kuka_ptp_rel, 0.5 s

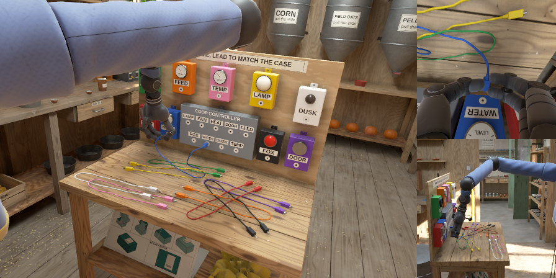R joints 101 16 -110 97 -65 -8 69, 831 58 89, 28 7 -96, -20 98 2, 6, tips 0 -15 159, 15 14 158, -15 13 160. Torso joints 720. Base. Camera -7 -683 542, 80 48 -37, 54 -84 8

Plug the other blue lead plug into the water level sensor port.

PTP_REL {A1 -0.31, A2 -0.48, A3 0.05, A4 -1.36, A5 -0.15, A6 -0.01, A7 0.53}
GRIP(0.0)
SET_thumb({thumb_x 0.0, thumb_y -5.0, thumb_z 4.0})
SET_index({index_x 0.0, index_y 3.9, index_z 2.0})
SET_middle({middle_x 0.0, middle_y 5.0, middle_z 3.1})
